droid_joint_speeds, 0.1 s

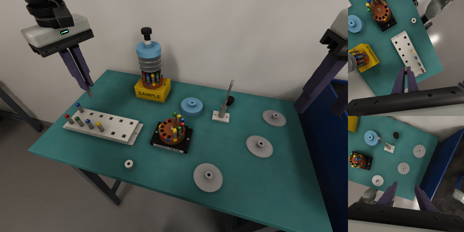R joints 113 56 -87 108 109 -107 54, 404 -269 228, 0 0 -100, 0 -100 0, 60. L joints 118 46 -114 84 109 -89 93, 515 298 165, 0 0 -100, -86 52 0, 9. Torso joints 346. Base. Head 5 49. Camera 148 6 462, 66 5 -75, 8 -100 0

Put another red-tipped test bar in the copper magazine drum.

[0.01, -0.01, 0.00, -0.02, 0.01, -0.01, -0.01, 0.53, -0.08, -0.34, 0.23, 0.14, 0.09, 0.00, -1.54, 1.00, -0.006, 0.000, 0.000, 0.00, 0.00, 0.00]
